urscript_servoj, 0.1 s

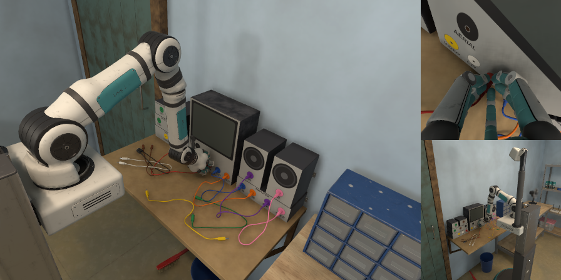R joints -2 60 114 -7 -42 109, 653 40 59, 73 10 -67, -7 -97 -23, 17, tips 0 -16 147, 15 -5 146, 10 13 147, -10 15 147, -16 -6 147. Torso joints 894. Base. Camera -96 -623 853, 63 55 -55, 69 -72 7
servoj([-0.0322, 1.0388, 1.9923, -0.1209, -0.7265, 1.9000])
rq_move(227)
set_thumb([0.000, -0.016, 0.147])
set_index([0.015, -0.005, 0.146])
set_middle([0.010, 0.013, 0.147])
set_ring([-0.010, 0.015, 0.147])
set_little([-0.016, -0.006, 0.147])
set_torso([0.894])
set_base([0.000, 0.000, 0.0000])

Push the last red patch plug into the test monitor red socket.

servoj([-0.0341, 1.0370, 1.9909, -0.1191, -0.7232, 1.8993])
rq_move(251)
set_index([0.016, -0.005, 0.146])
set_ring([-0.009, -0.007, 0.136])
set_little([-0.010, 0.012, 0.140])
set_base([0.000, 0.000, 0.0001])
